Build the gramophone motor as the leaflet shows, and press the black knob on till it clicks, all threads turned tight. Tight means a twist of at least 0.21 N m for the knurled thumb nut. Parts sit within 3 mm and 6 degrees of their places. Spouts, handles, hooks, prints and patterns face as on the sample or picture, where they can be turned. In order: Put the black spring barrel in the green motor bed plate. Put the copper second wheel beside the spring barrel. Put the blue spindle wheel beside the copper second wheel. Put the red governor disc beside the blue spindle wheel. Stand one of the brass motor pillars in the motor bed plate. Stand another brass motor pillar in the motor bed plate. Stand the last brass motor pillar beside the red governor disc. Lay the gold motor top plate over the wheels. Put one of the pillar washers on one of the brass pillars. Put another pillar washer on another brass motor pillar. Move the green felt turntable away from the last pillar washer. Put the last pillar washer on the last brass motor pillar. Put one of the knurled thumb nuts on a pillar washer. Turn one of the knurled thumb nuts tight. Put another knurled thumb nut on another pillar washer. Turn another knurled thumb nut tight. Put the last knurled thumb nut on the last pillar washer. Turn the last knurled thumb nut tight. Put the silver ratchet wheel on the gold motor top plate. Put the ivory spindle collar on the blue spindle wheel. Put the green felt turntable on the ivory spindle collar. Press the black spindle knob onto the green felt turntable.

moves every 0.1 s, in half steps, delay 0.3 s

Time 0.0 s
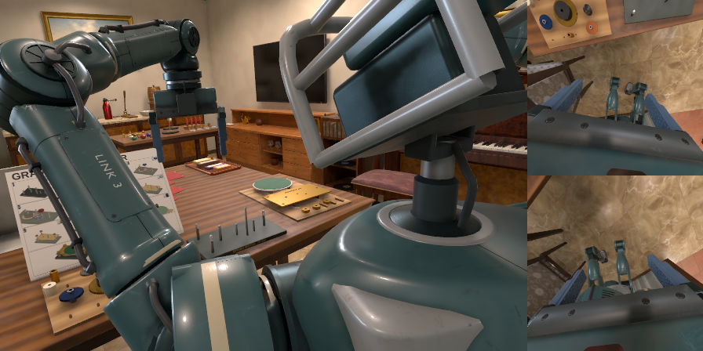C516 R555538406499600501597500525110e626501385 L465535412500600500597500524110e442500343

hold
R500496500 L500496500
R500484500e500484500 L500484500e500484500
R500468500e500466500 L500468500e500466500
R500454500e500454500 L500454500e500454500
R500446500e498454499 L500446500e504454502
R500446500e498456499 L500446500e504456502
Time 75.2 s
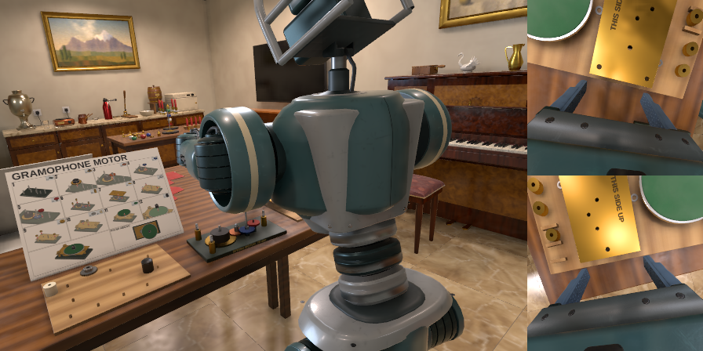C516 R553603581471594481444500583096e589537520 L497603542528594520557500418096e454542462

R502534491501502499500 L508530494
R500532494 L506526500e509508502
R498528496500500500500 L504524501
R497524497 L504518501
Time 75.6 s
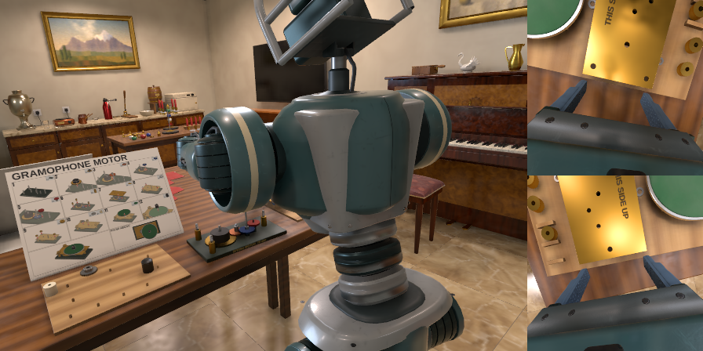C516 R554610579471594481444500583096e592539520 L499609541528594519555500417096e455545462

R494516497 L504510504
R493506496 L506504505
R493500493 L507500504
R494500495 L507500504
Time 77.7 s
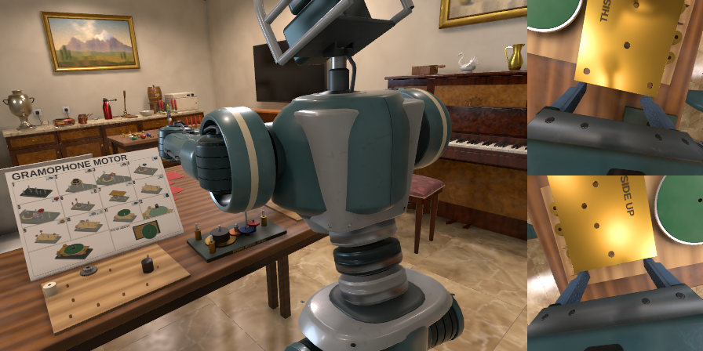C516 R544597565473594482445500583096e605524517 L493595530527595518555501417096e438534454

R437480417 L455480425e438486434
R437480417 L454480426e444482431
R437482417 L454480426
R437480417 L455480425
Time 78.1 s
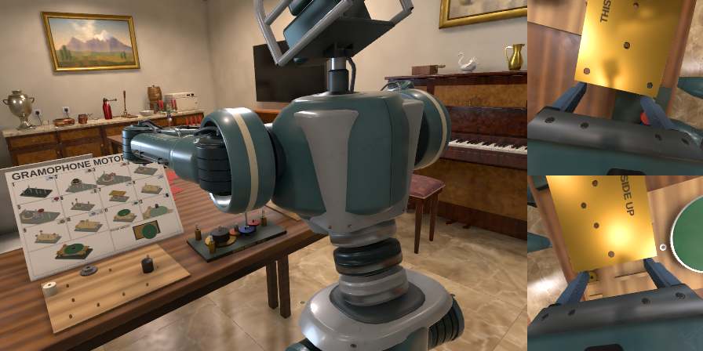C516 R533595549473595482445500583096e606520516 L481592514527594518555500417096e423532440

R438480420e472472502 L456480426
R438480420 L454480426
R437480417 L454480426
R437480417 L454482426
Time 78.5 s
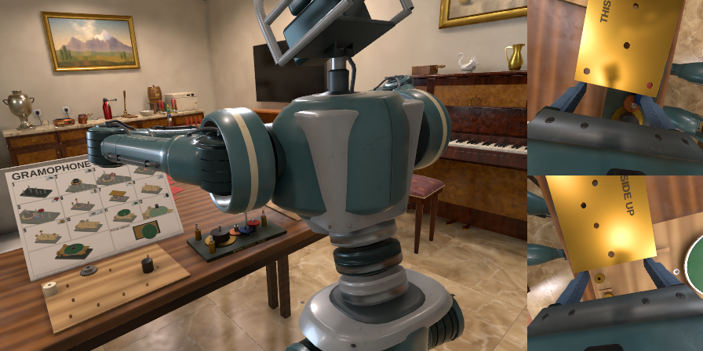C516 R522592533473595482444500583096e602515516 L470590499527594518555500417096e413530424

R437480417 L455480425
R438482420 L454482426
R439486421 L457486429
R445494429499500501500 L461496436
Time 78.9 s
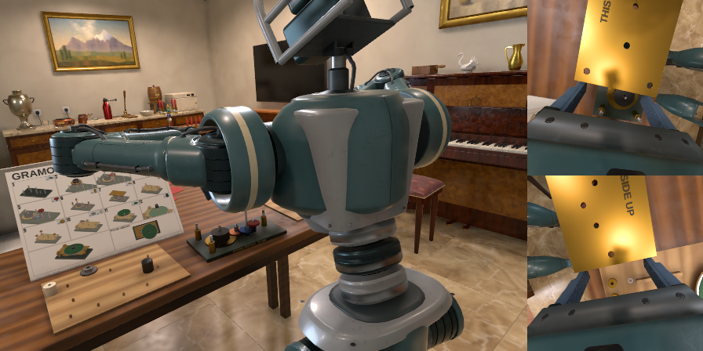C516 R511590517473594482444500583096e594510516 L459587483527594518555500417096e407530405

R461506451 L476510457
R477516474 L493520481
R490514491499500504500 L505514497
hold
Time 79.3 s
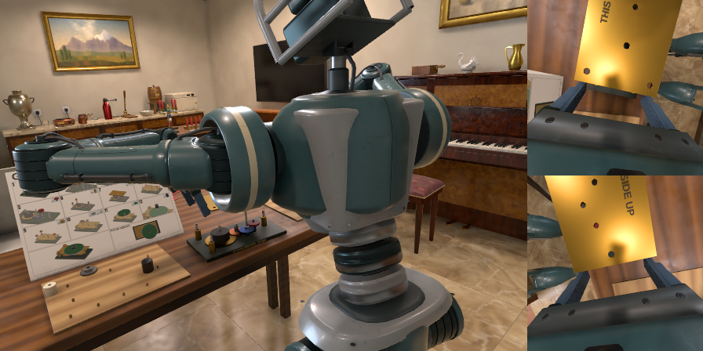C516 R500589503473595482444500583096e584507516 L449586468527594518556500417096e405531388

hold
hold
hold
R490494496500500503500 L506502503503500497500
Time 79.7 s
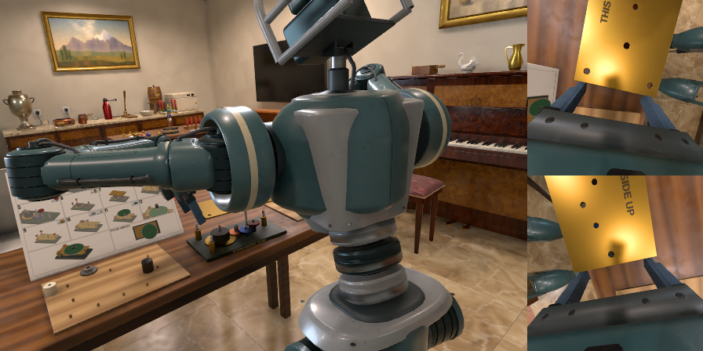C516 R500592501473595482444500583096e583508516 L448589467527594519556500417096e405532387

R487498496503500503500 L504508501505500497500
R487500496504500501500 L503510500507500495500
R490502496 L504508501
R490504496 L506508503
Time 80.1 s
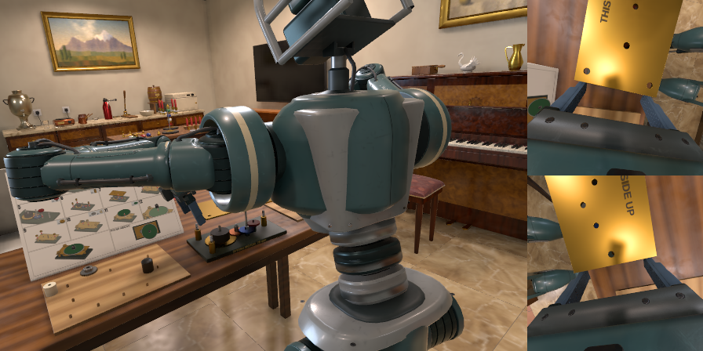C516 R499592501474595482444500583096e582508516 L448591467527594519556501417096e405533386

R491508498 L507510504e499498504
R491514498 L507516504e497500503
R491520498 L507522504503502497500e499502504
R493528496 L509528502
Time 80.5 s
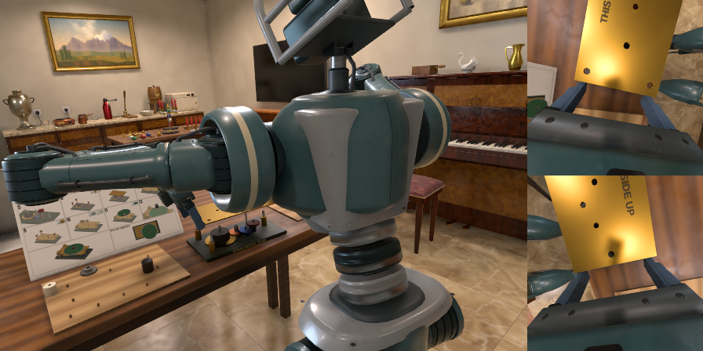C516 R499595501475595484443499583096e580508516 L447594467528594521556501417096e405533385

R493528496 L509528502
R493522496 L507524501
R491514498 L507516501
R491510498 L509510502
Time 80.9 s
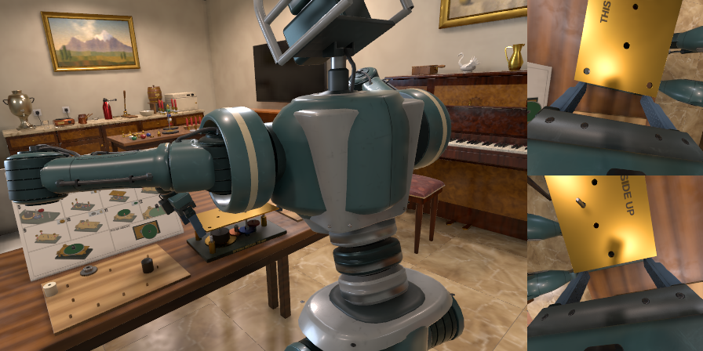C516 R499601501475595484444499583096e578511517 L447600467529594521556501417096e405535386

R493508499 L509508502
R493506499 L507508504
R491506498 L506510503
R491502498
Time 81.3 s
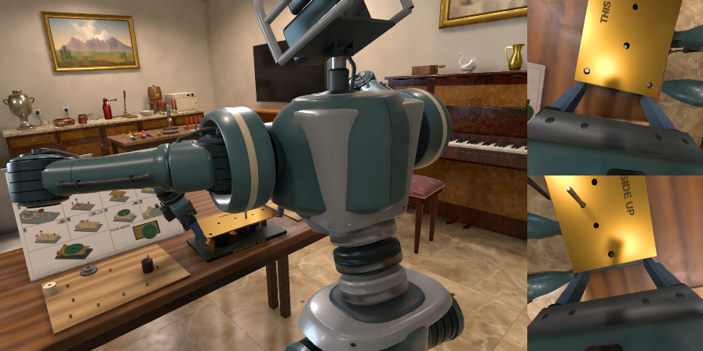C516 R499605501474595483443499582096e577513517 L447604467529594521556501417096e405536386

R493498496
hold
hold
R494494497 L509498502
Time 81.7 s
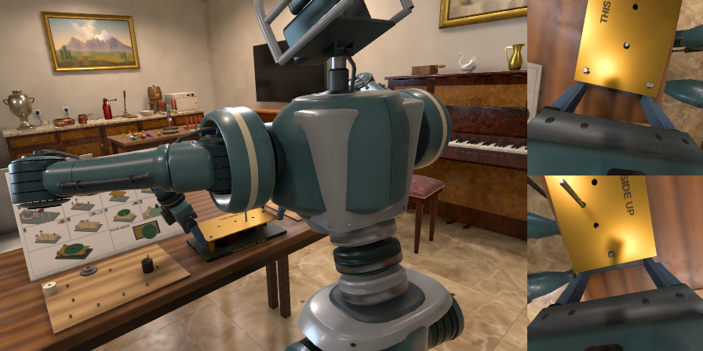C516 R499607501474595484443499582096e577514518 L447606467529593521556501417096e405536387

R494496497
R494498497 L507500504
R494500497 L507500504
R494502497 L507504504
R494504497 L506504503
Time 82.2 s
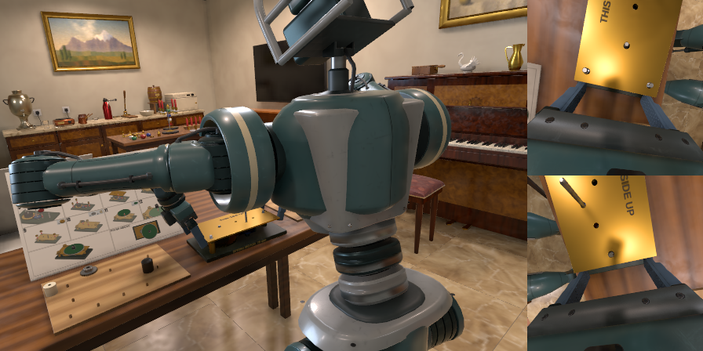C516 R499607501474595484443499582096e577514518 L447606467529593521556501417096e405537387

R493504496 L506504503
R493504499 L506504503
hold
L506502503501502499500
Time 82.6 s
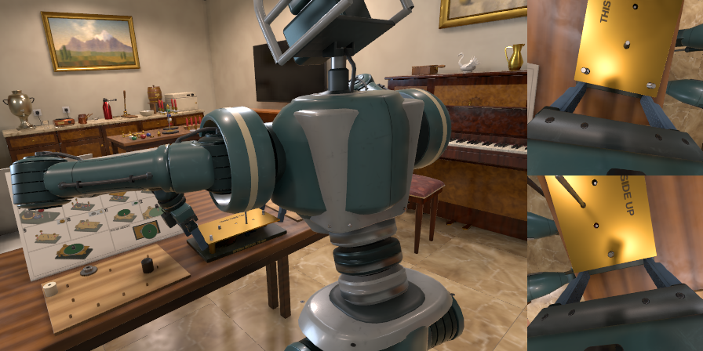C516 R499609501474595483444499583096e576515518 L448608467529593521556501417096e405537387

R494500497
hold
R494500497501500501505 L506500500501502499505
R500500500 L501500499
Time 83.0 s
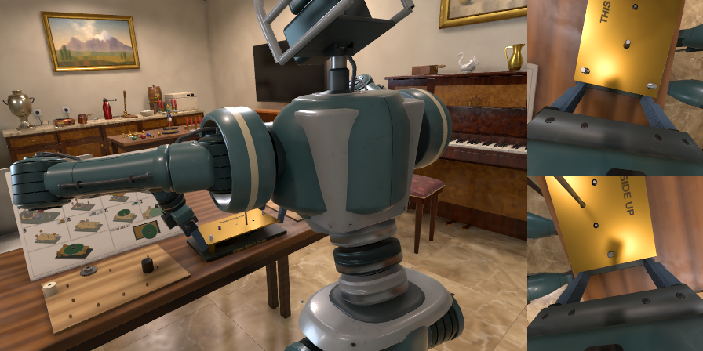C516 R499609501474595483444499583096e576516518 L448609467529593521556501417096e405537387

R504498504499500501500 L497500495
R509496508 L490496493
R512494508 L488492492
R509478505 L490474493
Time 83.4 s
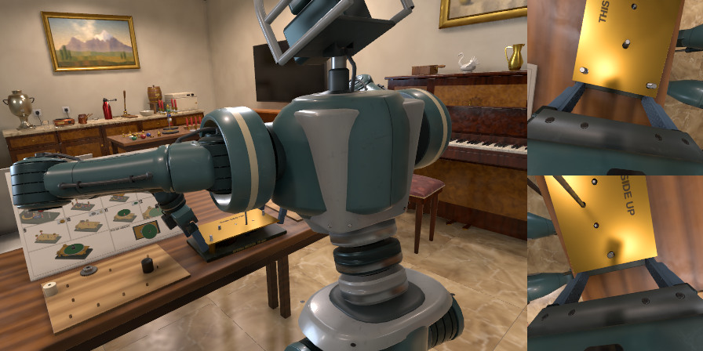C516 R499609501473595484444498583101e577516518 L448609467530593522556502417101e405537387

R504462504 L494456495
R503446503 L499440499
R503442500 L499432499
R501450499 L500426500
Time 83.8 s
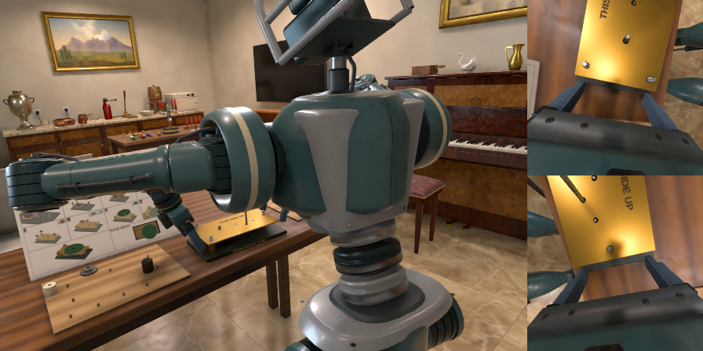C516 R501606503473595483444498583101e580514518 L445605465530593522555502417101e405536383

R500466500 L500426500
R500482500 L499442501e501480499
L499462501
L501482501
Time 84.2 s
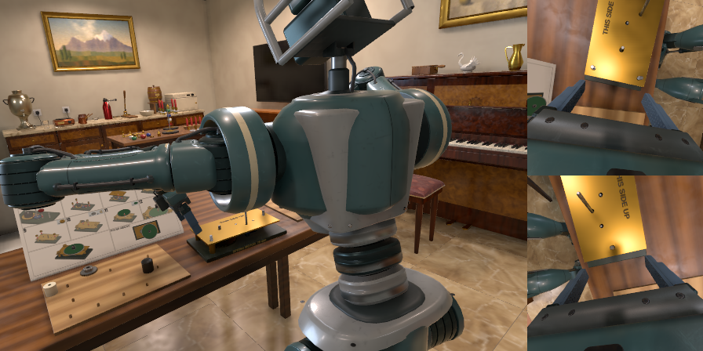C516 R501596503473595484444498583101e583509516 L445591465530593522555502417101e406533381

hold
L500500500
hold
hold
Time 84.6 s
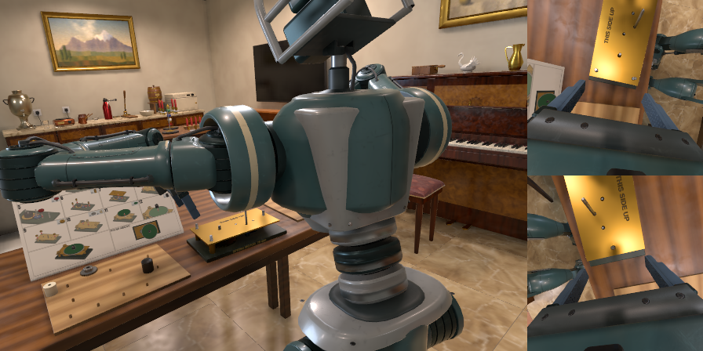C516 R501594503473595483444498583101e583508516 L445584465530593521555502417101e406531381

L500500500 B501497500
B503491500
B505484500
B508478500
B510474500
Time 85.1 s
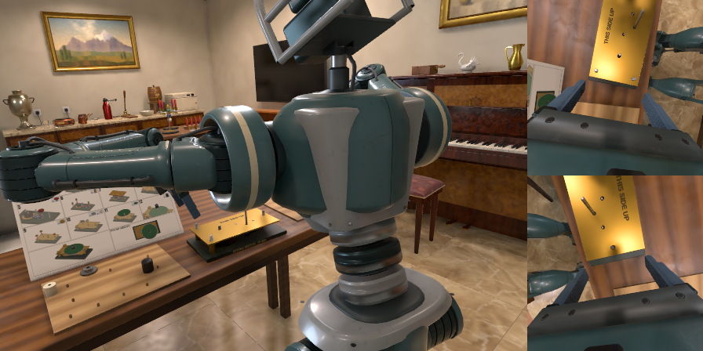C516 R502594504473595484444498583101e584508518 L446584466530593522555502417101e407531382

B512470500
B512466500
B513464500
B513463500
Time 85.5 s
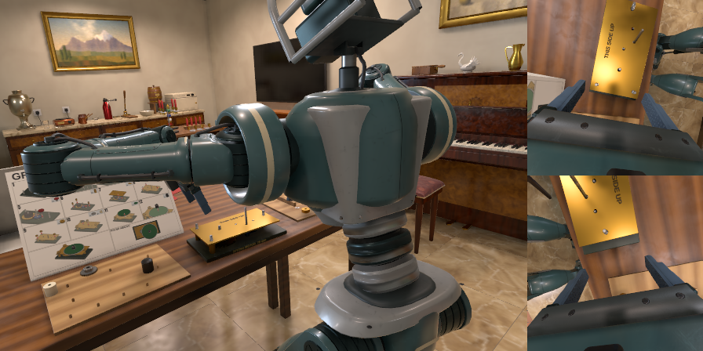C516 R510594512473595484444498583101e592508526 L454584474530593522555502417101e414531391

B513464500
B513466500
B512469500
B510473500
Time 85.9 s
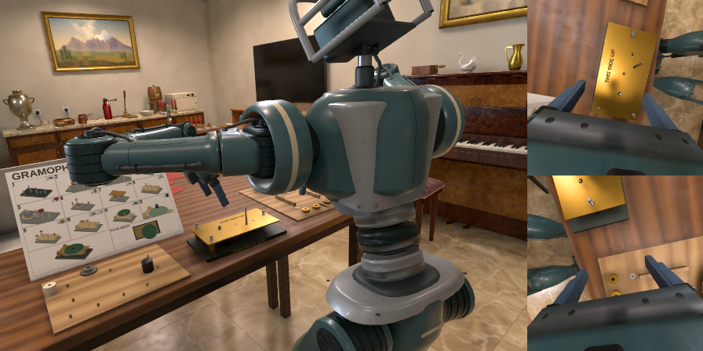C516 R521594524473595483444499583101e603508538 L465584486530593522555502417101e425531403

B508478500
B506484500
B504490500
hold
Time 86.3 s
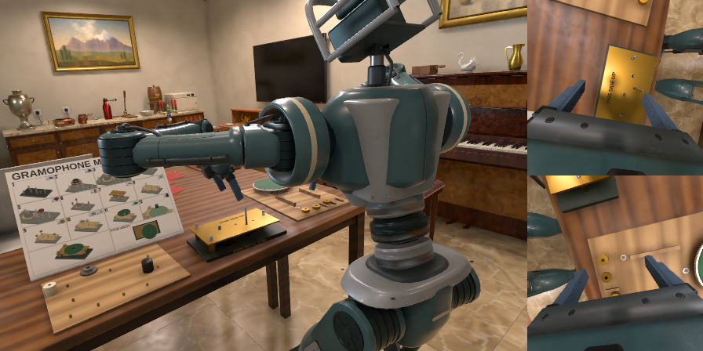C516 R529594533473595483444499583101e611508547 L473584496530593521555502417101e434531412

hold
hold
hold
hold
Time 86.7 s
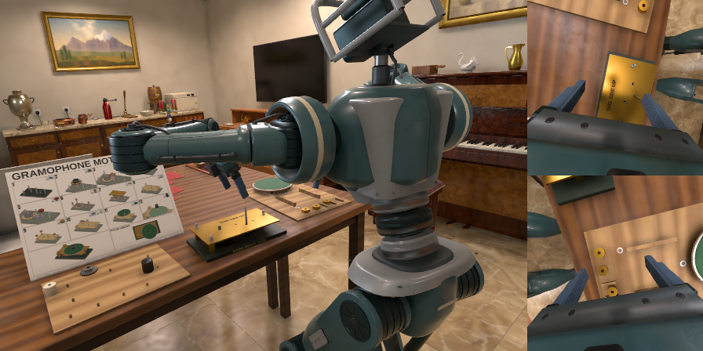C516 R531594535473595483444499583101e613508549 L475584497530593521555502417101e435531414

R516496501501498499500 L510506507497494500496
R531492501 L522512517496486502500
R557486503504496496500 L537518528492478503496
R580482504504494493500 L547524534490470505500
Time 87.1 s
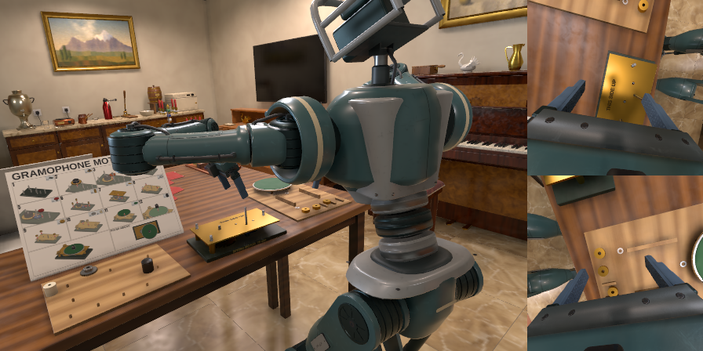C516 R532594535474595484443498582101e614508549 L476584498530593521557501418098e435531415

R595476505505494491500 L553528540490466505496
R601476504505492491500 L555528541489466503500
R604474504507492493500e603512475 L553526540489466503496
R605476503505492491500e612538474 L552526538488466505500e522494589
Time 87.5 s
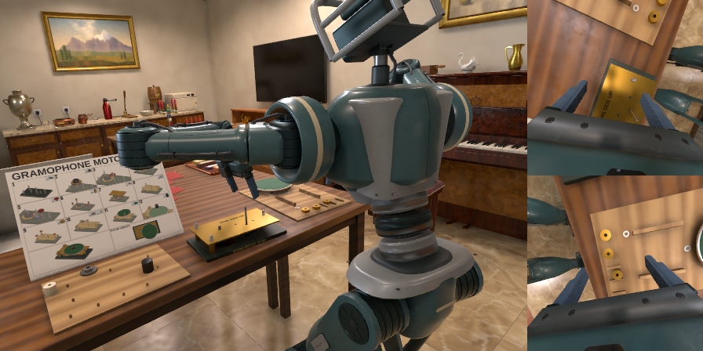C516 R547590536478597486440498580101e627505547 L485589505522595521572498430090e435531428

R605474506507492490500e609542466 L553526540489466506496e525494592
R605474506507492490500e603546458 L553528540490466505500e532500590
R605474506507492490500 L554530538489466503496
R605476506505492491500 L553526537489466503500
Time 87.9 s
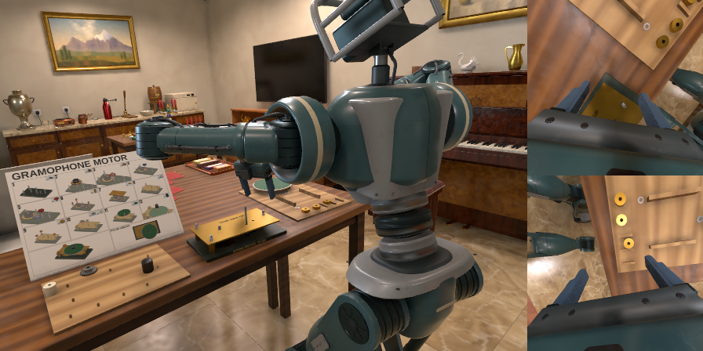C516 R569585537484598489436498577101e650510540 L496594513514598517586496450082e439530448

R605474506505492491500 L554526538489466503496
R606474504507492490500 L553528540490466505500
R605474506507492490500 L553528540490466505496
R602476506507492490500 L553526537490466505500e559508569
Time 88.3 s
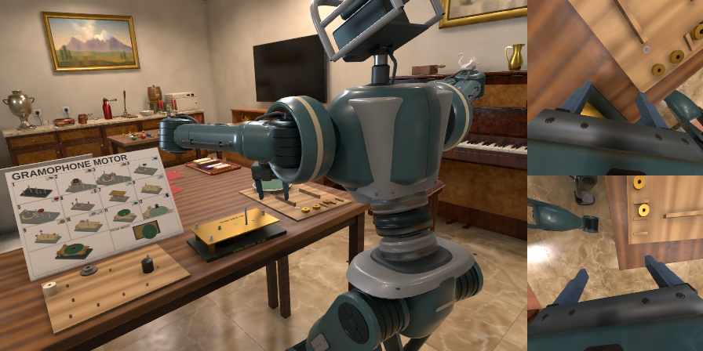C516 R591579539490599494432498573101e670520528 L507600521508599511596495473074e448532465

R598482505507492490500 L553526537489466503496
R589490505505492491500 L550524537489468503500
R560506505 L541520529492474503496
R529520504501498496500e513512474 L529514521495482503500
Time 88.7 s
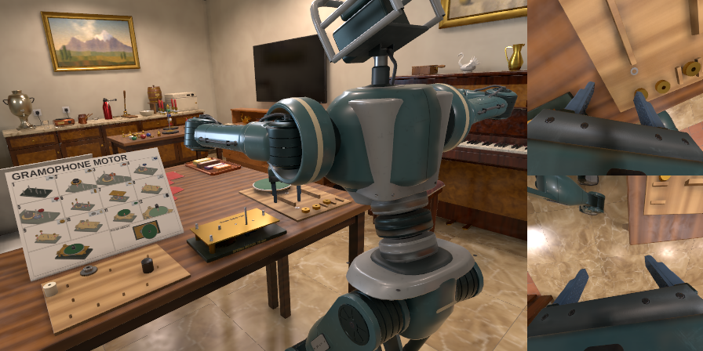C516 R612575540497600499428499569101e682535513 L518606529502600505600498498066e460535480

R508518500 L515508511499490501496
hold
R500502500 L500502500500500500496
hold
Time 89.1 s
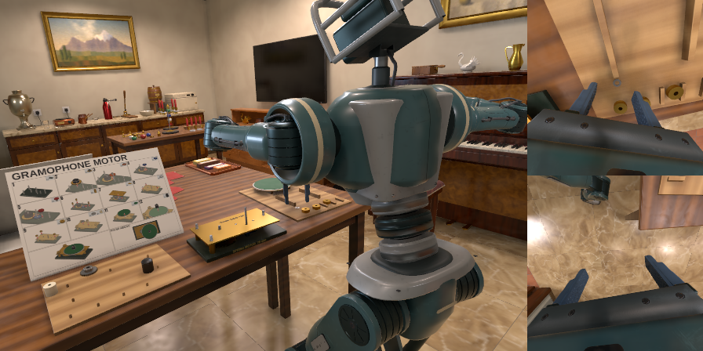C516 R620577540500600500426500567101e685540506 L525609534500600500599500513058e469537487

L500500500500500500496
hold
L499498499500500500496
hold
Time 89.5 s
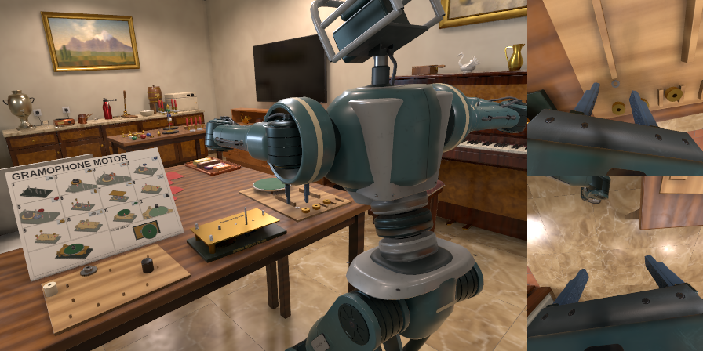C516 R620577540500600500426500567101e685540506 L525610534500600500599500513050e469537487

L500500500500500500496
hold
L500500500500500500496
hold
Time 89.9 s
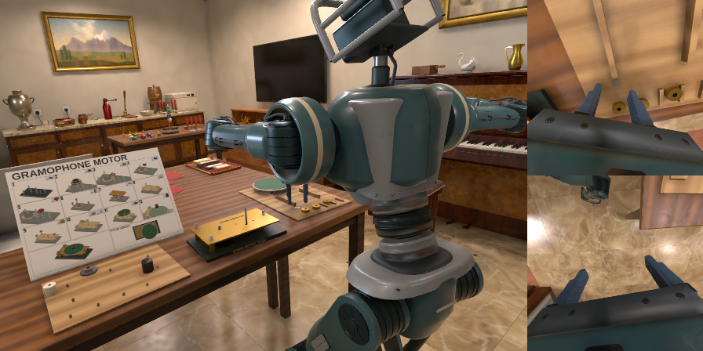C516 R620577540500600500426500567101e685540506 L525609534500600500599500513042e469537487

L500500500500500500496
hold
L500502503500500500496
L499508507
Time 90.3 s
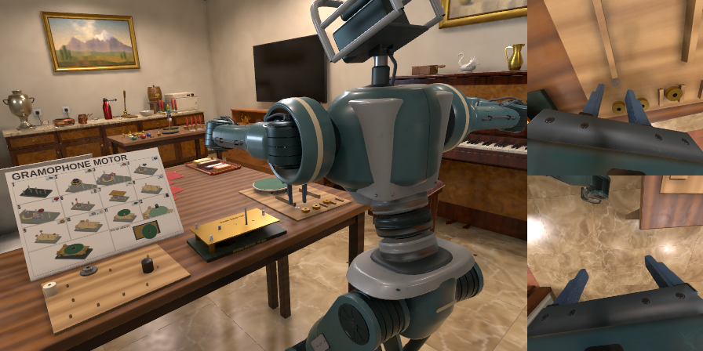C516 R620577540500600500426500567101e685540507 L525609534500600500599500513034e469537487

L498516509
L497522506
L499524501
L500520500
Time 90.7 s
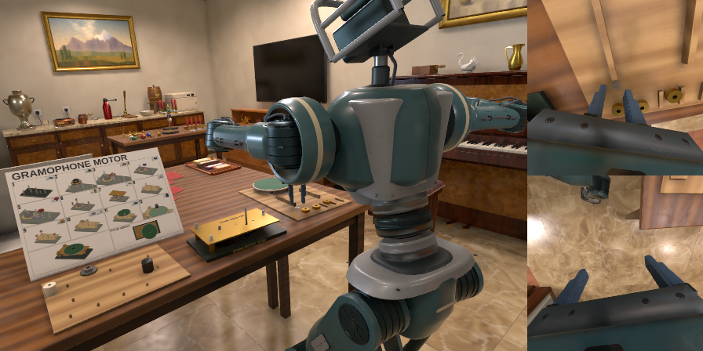C516 R620577540500600500426500567101e685540507 L525611535500600500599500513030e469538487

L500514500
hold
hold
L500504500500500500497
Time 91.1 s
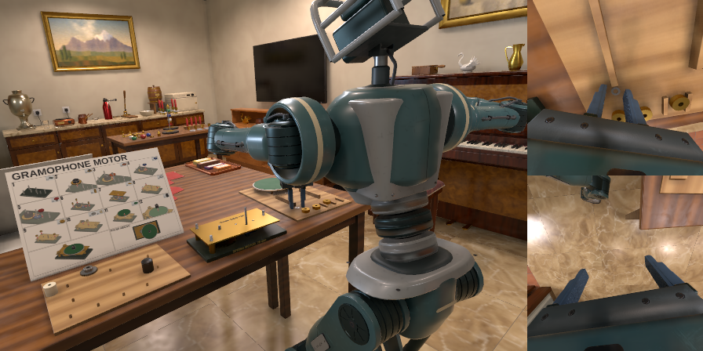C516 R620577540500600500426500567101e685540507 L525615535500600500599500513030e470541487

hold
L500504500500500500497
hold
L500504500500500500497
hold
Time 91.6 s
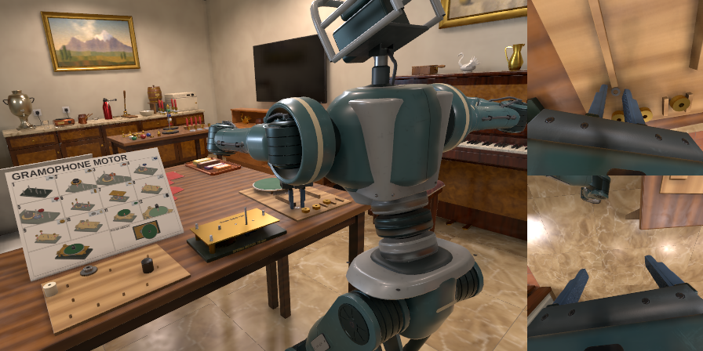C516 R620577540500600500426500567101e685540506 L525615535500600500599500513025e470541487

L500504500500500500497
hold
L500504500500500500497
hold
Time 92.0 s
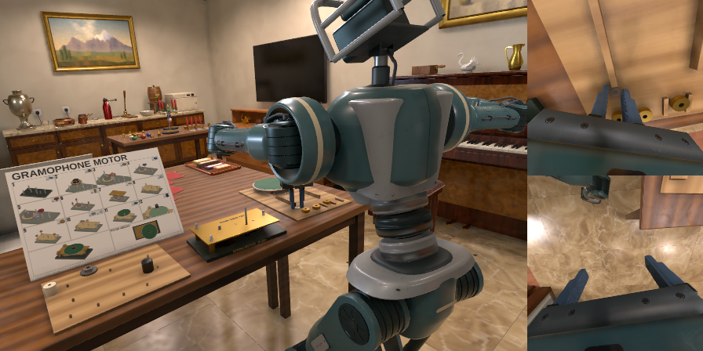C516 R620577540500600500426500567101e685540506 L525615535500600500599500513020e470541487

L500504500500500500497
hold
L500504500500500500497
hold
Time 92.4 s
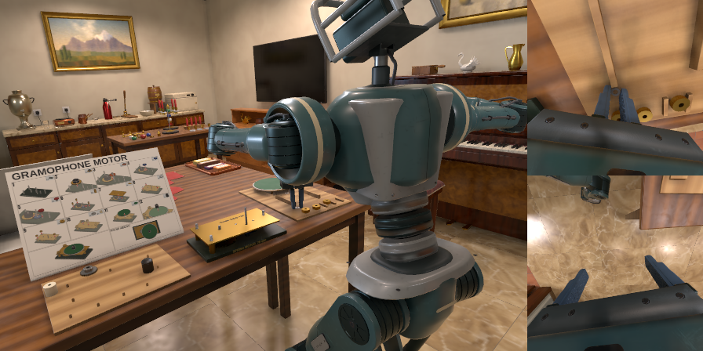C516 R620577540500600500426500567101e685540506 L525615535500600500599500513014e470541487

hold
L499486499
L497468497
L481446488500498500500
L462438474500494500500
L435452455500488500500e436464451
